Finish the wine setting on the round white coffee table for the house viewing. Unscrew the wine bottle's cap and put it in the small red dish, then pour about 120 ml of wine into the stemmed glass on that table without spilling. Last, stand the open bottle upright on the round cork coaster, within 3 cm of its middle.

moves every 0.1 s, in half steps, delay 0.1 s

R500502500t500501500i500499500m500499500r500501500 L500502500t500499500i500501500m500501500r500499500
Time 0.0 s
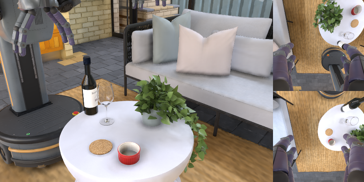C526 R423556452500600500570500571152t522413676i522587676m478587676r478413676e320508482 L517538572500600500429500429151t522588676i522412676m478412676r478588676e466501661

R498510504500498497500t500509500i500491500m500491500r500509500 L500502500500510500500t500491500i500509500m500509500r500491500
R498520510500496494500t500512500i500488500m500488500r500512500 L498502501500524500500t500488500i500512500m500512500r500488500
R499542520499492487500t500510500i500489500m500489500r500511500 L498502501500538500500t500489500i500511500m500511500r500489500
R498564531497488479500t500507499i500490499m500490499r500510499 L500502500500546500500t500493500i500511500m500511500r500489500
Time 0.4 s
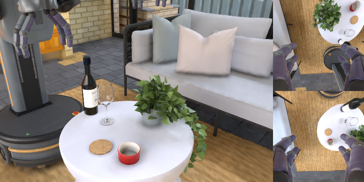C526 R423559453503600500569498573134t522423676i522576676m478576676r478423676e318509481 L517538571500600500421500439135t522577676i522423676m478423676r478577676e466501661

R497582540496484474500t500505500i500496500m500496500r500504500e426532485 L496502498500546500500t500495500i500511500m500511500r500489500
R496586544498482470500t500505500i500496500m500496500r500504500e421536489 L492502497500542500500t500495500i500511500m500511500r500489500
R497588548499480469500t500498501i500494501m500494501r500506501e421542492 L486504493500538500500t500494500i500511500m500511500r500489500
R497588548498480467500t500508502i500478501m500478501r500522501e424548495 L478506490500536500500t500493500i500511500m500511500r500489500
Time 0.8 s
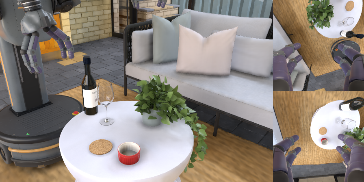C526 R423576462523597499558487581120t522430676i522569676m478569676r478431676e303516478 L516538571500600500405500468113t522569676i522436676m478436676r478564676e467502661

R497586548498480467500t500503500i500499500m500499500r500501500e428548500 L467508484500536500500t500492500i500511500m500511500r500489500
R496582546499482469500t500508500i500494500m500494500r500506500 L460510482500536500500t500491500i500511500m500511500r500488500
R497578545498482467500t500499499i500510499m500510499r500490499 L455514479500536500500t500491500i500512500m500512500r500488500
R498576547498480467500t500498499 L449520476500536500500t500491500i500512500m500512500r500488500e497492500
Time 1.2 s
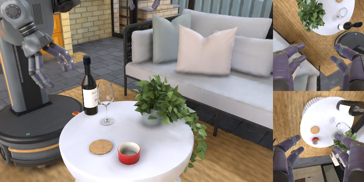C526 R423594473544590502541477588105t522436677i522560677m478560677r478440677e288527478 L508539568500600500400500496089t522558676i522450676m478450676r478549676e467503662

R498576547496480469500 L442524474500536500500t500491500i500512500m500512500r500488500e496492498
R498572547496480469500 L438526472500536500500t500490500i500512500m500512500r500488500e499496496
R498570547498480467500 L434530470498536501500t500488500i500505500m500505500r500495500e500498494
R499566544498482467500 L431534467498536501500t500488500i500506500m500506500r500494500
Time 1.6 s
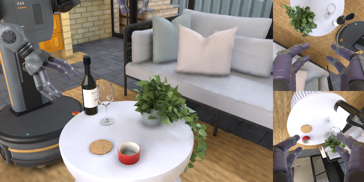C526 R424609484563577508521473594115t522433676i522567676m478567676r478433676e277537480 L495544562501600500403501524062t522546676i522465676m478465676r478535676e467503662

R497562545498482467500 L430538466498536501500t500488500
R499558544498480467500 L427542466501536502500t500496499i500508498m500508498r500492498
R500556545498480467500 L427546466501536502500t500488496i500520494m500520494r500480494
R499554544498482467500 L427546466498538501500t500496499i500504499m500504499r500496499e500494479
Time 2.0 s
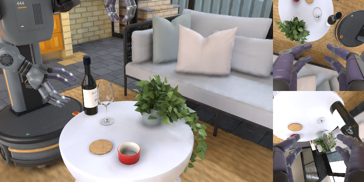C526 R424621494578561518500472596115t522433676i522567676m478567676r478433676e272545482 L479553554501600501413500550043t522534676i522472675m478472675r478528675e468504659

R499552544496482469500 L428550467498538501500t500490498i500509498m500509498r500492498e499492477
R501548544496482469500 L428550467498536501500t500503502i500489503m500489503r500511503
R503546546498482470500 L431550467498536501500
R503542546498480470500e526516490 L435550469498536501500
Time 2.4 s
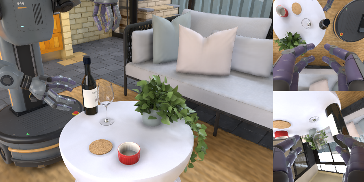C526 R425630504586542528480477595115t522433676i522567676m478567676r478433676e273550481 L463563547501600500431500572033t522528675i522476675m478476675r478524675e469503653

R501538547498480467500e526530493 L438548472498536501500
R500536548498480467500e526538496 L442546474500536500500
R500532545498480470500e527540497 L449544476500536500500
R501528544498480470500e528542499 L453540477498536501500
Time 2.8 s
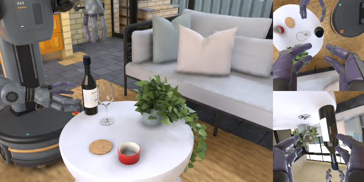C526 R425637515589522541462486591115t522433676i522567676m478567676r478433676e281557479 L450573541501600501454500589042t522530676i522470676m478470676r478530676e470504646

R501526544498482470500e530540500 L460534482498534501500
R502522541499484472500 L467528487498530501500
R502516533499488477500 L475522490498524501500
R503510521498492486500 L486516493500518500500
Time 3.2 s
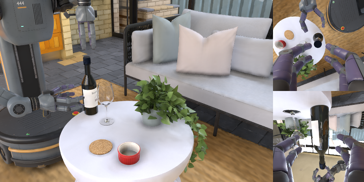C526 R425641525585504552448497585115t522433676i522567676m478567676r478433676e289567479 L442580537500600500477500597042t522531676i522470676m478470676r478530676e470506639

R501506510499496493500 L492508497500510500500
R500504503500498497500 L496504498
hold
R500502500
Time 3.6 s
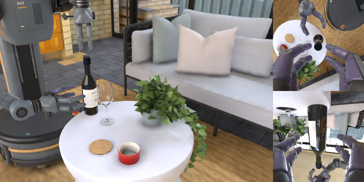C526 R425641527584500555445500584115t522433676i522567676m478567676r478433676e292570479 L440581536500600500483500599042t522530676i522470676m478470676r478530676e470506637

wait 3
R502504499 L500504500
hold
hold
R501504502t500503500 L500502500500502500500
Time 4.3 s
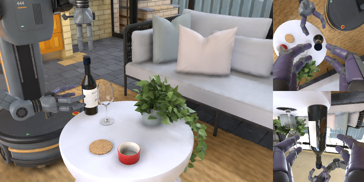C526 R425641526584500555445500584115t522433676i522567676m478567676r478433676e292570479 L440582536500600500483500598042t522530676i522470676m478470676r478530676e470506637

R507504505t500514500i500492500m500492500r500508500 L500508500
R512502508t500515500i500489500m500489500r500511500 L500518500
R525502516t500508500i500489500m500489500r500511500 L500530500e499498498
R537502524t500502500i500489500m500489500r500511500 L500540500e500500497
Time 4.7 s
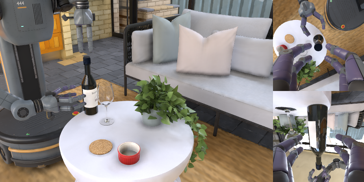C526 R427641527584500555445500584097t522445676i522560676m478560676r478440676e293570479 L440583536500600500484500599042t522531676i522470676m478470676r478530676e471507637

R549502531t500501500i500496500m500496500r500504500 L499546498e502506496
R557502538t500504500i500495500m500495500r500505500 L500548500e503510495
R561502539t500498500i500494500m500494500r500506500 L500536500e503506497
R561500539t500509499i500479497m500479497r500521497 L499524498
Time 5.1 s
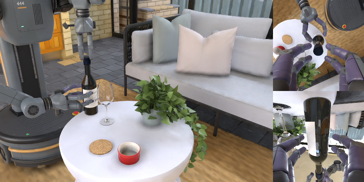C526 R437641534583499555445500583085t522448676i522552676m478552676r478448676e301575480 L440592536500600500483500599042t522531676i522470676m478470676r478530676e471509635

R553500536t500504500i500496500m500496500r500504500 L500516500
R545500530t500502500i500505500m500505500r500495500e528508502 L500510500
R533502519 L500506500
R523502514
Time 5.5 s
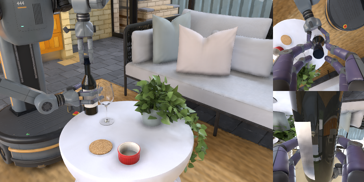C526 R449641542584499555445500584072t522453676i522543676m478543676r478456676e310579481 L440596536500600500484500599042t522531676i522470676m478470676r478530676e472511635

R514502509t500499500
R508502506
R504502502
hold
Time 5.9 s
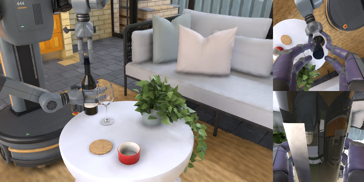C526 R453641544584500555445500584078t522451676i522548676m478548676r478452676e313581482 L440596536500600500484500599042t522531676i522470676m478470676r478530676e472511635

hold
Rt500504500i500496500m500496500r500504500 Lt500496500i500504500m500504500r500496500
Rt500505500i500495500m500495500r500505500 Lt500495500
Rt500505500i500495500m500495500r500505500 Lt500495500i500505500m500505500r500495500
Rt500505500i500495500m500495500r500505500 Lt500495500i500504500m500504500r500496500
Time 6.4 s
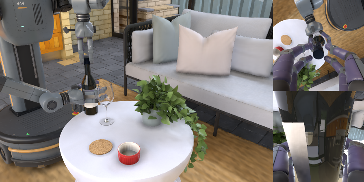C526 R453641544584500555445500584072t522454676i522546676m478546676r478454676e313581482 L440596536500600500484500599036t522527676i522472676m478472676r478527676e472511635

Rt500505500i500495500m500495500r500505500 Lt500495500i500504500m500504500r500496500
Rt500505500i500495500m500495500r500505500 Lt500495500i500504500m500504500r500496500
Rt500505500i500495500m500495500r500505500 Lt500495500i500504500m500504500r500496500
Rt500505500i500495500m500495500r500505500 Lt500495500i500504500m500504500r500496500
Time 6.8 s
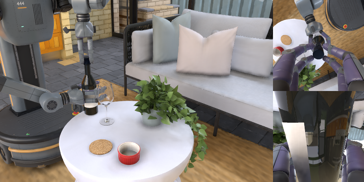C526 R453641544584500555445500584060t522460676i522540676m478540676r478460676e313581482 L440596536500600500483500599025t522521676i522477676m478477676r478523676e472511635

Rt500505500i500495500m500495500r500505500 Lt500495500i500504500m500504500r500496500
Rt500505500i500495500m500495500r500505500 Lt500495500i500504500m500504500r500496500
Rt500505500i500495500m500495500r500505500 Lt500495500i500504500m500504500r500496500
Rt500505500i500495500m500495500r500505500 Lt500495500i500504500m500504500r500496500
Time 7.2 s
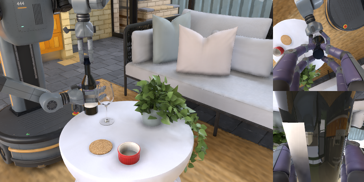C526 R453641544584500555445500584048t522467676i522534676m478534676r478466676e313581482 L440596536500600500483500599014t522514676i522482676m478482676r478518676e472511635

Rt500505500i500495500m500495500r500505500 Lt500501500i500504500m500504500r500496500
Rt500505500i500496500m500496500r500504500 Lt500502500i500505500m500505500r500495500
Rt500505500i500496500m500496500r500504500 Li500505500m500505500r500495500
Rt500505500i500496500m500496500r500504500 Li500505500m500499500r500501500
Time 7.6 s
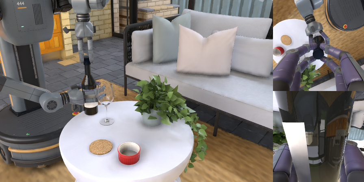C526 R453641544584500555445500584036t522474676i522528676m478528676r478472676e313581482 L440596536500600500484500599008t522513676i522487676m478486676r478514676e472511635

Rt500505500i500496500m500496500r500504500 L500502500t500494498i500507497m500507497r500492497
Rt500505500i500496500m500496500r500504500 Lt500483493i500521489m500522489r500477489
Rt500505500i500496500m500496500r500504500 Lt500480490i500527485m500528485r500471485
Rt500505500i500496500m500496500r500504500 Lt500483491i500527485m500526486r500472485
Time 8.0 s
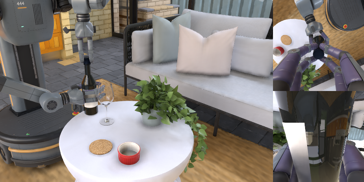C526 R453641544584500555445500584024t522480676i522523676m478524676r478476676e313581482 L440596536500600500483500599000t523509675i522490675m478490675r478510675e472511635

Rt500505500i500496500m500496500r500504500 Lt499486492i500524487m500523488r500475486
Rt500499500i500496500m500496500r500504500 Lt499487493m500522488r500476487
Rt500504498i500494498m500494498r500505498
Rt500515494i500481492m500481492r500519492
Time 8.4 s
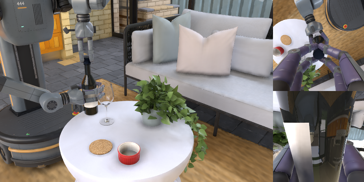C526 R453641544584500555445500584016t522485676i522519676m478519676r478481676e313581482 L440597536500600500483500599000t523507674i522492674m478493673r478509675e472511635

Rt500524488i500469484m500469484r500531484
Rt500522488i500470484m500470484r500531484
Ri500477488m500478489r500522489
Ri500478489
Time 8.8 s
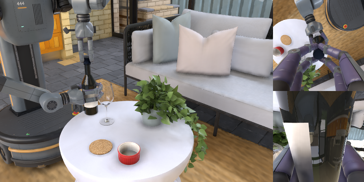C526 R453641544584500555445500584000t522493672i522507670m478507669r478493669e313581482 L440597536500600500483500599000t523507674i522492674m478493673r478509675e472511635

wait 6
L500496500
hold
Lt499485492i500525486m500523487r500474485
Lt499483490i500529483m500527484r500470482
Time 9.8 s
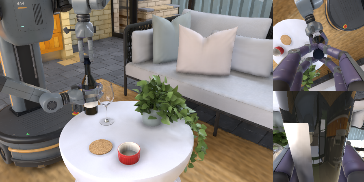C526 R453641544584500555445500584000t522493672i522507670m478507669r478493669e313581482 L440596536500600500483500599000t523507674i522492674m478493673r478509675e472511635

Lt499480489i500532480m500530482r500467480
L497496500500498500500t499479488i500534479m500531481r500466479
L497496500500488500500t499478488m500532480r500465478
Rt500519490i500478490m500479491r500521491 L500496500500472500500i500534479e494484502
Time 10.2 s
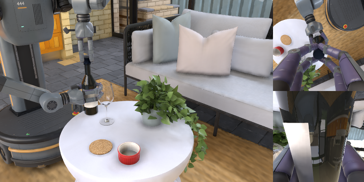C526 R453641544584500555445500584000t522493672i522507670m478507669r478493669e313581482 L440597536500600500483500599000t523506673i522492674m478494673r478509674e472511634

L500496500500446500500
L500496500500424500500r500465478e490476504
L498496501500410500500i500533479
L498496501500400500500m500533480
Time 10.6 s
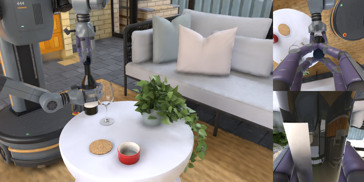C526 R453641544583500555445500583000t522493672i522507670m478507670r478492670e313581482 L440597536500600500448500585000t524506674i522493674m478494673r478507674e471508634

L497496500500398500500e487470503
L497496500500398500500
L497496500499398498500e484468503
L500496500499398498500
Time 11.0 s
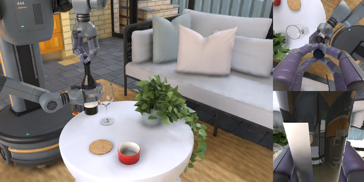C526 R453641544584499555445500584000t522493672i522507670m478507670r478492670e313581482 L440596536500600500403500526000t524506673i522493674m478493673r478507674e469504634

L500496500500398500500e483470502
L500496500500400500500
L500496500500400500500e480468502
L500496500500398500500
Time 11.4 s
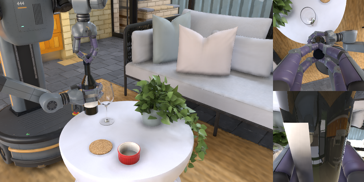C526 R453641544584499555445500584000t522493672i522507670m478507670r478492670e313581482 L440596536500600500413500452000t524506673i522493674m478493673r478507674e466499633

L499496498500398500500e477464501
L499496498500400500500
L497496500499400498500
L500496500499398498500e472462501
